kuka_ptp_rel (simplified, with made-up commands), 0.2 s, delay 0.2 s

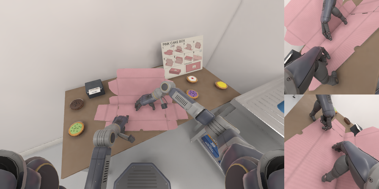R joints 27 51 -72 71 80 -69 -61, 490 -23 15, 1 3 -100, -2 100 3, 96, tips 14 -12 122, 21 106 124, 3 107 125, -13 107 122, -28 104 102. L joints 29 -26 -35 120 -4 -57 -15, 368 103 1, 10 -3 -99, -97 23 -10, 29, tips 17 -15 108, 16 -76 108, 6 -44 74, -10 -40 66, -21 -39 60. Torso joints 574. Base. Head 0 50. Camera 104 -1 631, 64 0 -77, 0 -100 0

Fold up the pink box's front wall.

L: PTP_REL {A1 0.12, A2 0.57, A3 -0.50, A4 0.40, A5 -0.21, A6 -0.91, A7 0.49}
L: GRIP(13.2)
L: SET_thumb({thumb_x -0.8, thumb_y -0.8, thumb_z -1.0})
